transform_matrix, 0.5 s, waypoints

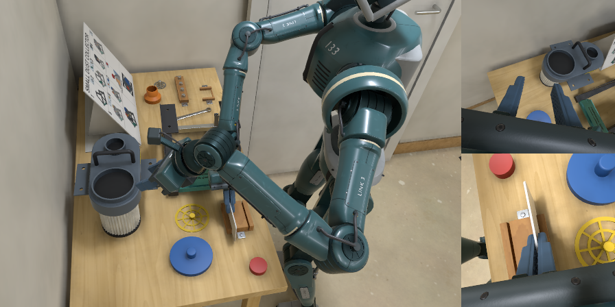R 320 201 65, -17 46 -87, 95 32 -1, 3. L 492 398 398, 68 -18 -72, -26 -97 0, 40. Base. Camera 298 965 1084, 3 -70 -72, -99 -11 6
right matrix: -0.276 0.947 -0.167 0.320 0.825 0.322 0.464 0.201 0.493 -0.010 -0.870 0.065; gripper: 0.003
left matrix: 0.689 -0.262 0.675 0.492 -0.190 -0.965 -0.181 0.398 0.699 -0.004 -0.715 0.398; gripper: 0.040
base: 0.000 0.000 0.000

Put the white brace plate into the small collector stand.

right matrix: -0.277 0.946 -0.167 0.319 0.824 0.323 0.465 0.200 0.494 -0.009 -0.870 0.079; gripper: 0.000
